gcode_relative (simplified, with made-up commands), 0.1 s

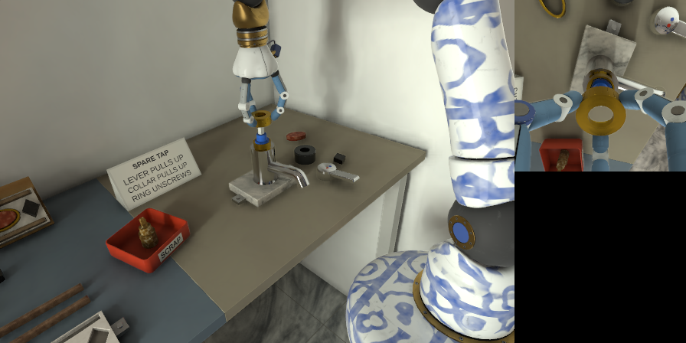R 522 20 186, 0 0 -100, -98 20 0, 43, tips 0 -29 146, 26 15 146, -26 15 146. Base. Camera -7 458 473, 67 -52 -53, -66 -75 -9

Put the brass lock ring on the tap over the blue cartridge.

G91 G1 X-0.2 Y0.5 Z-3.4 A0.0 B0.0 C0.0 S28.3
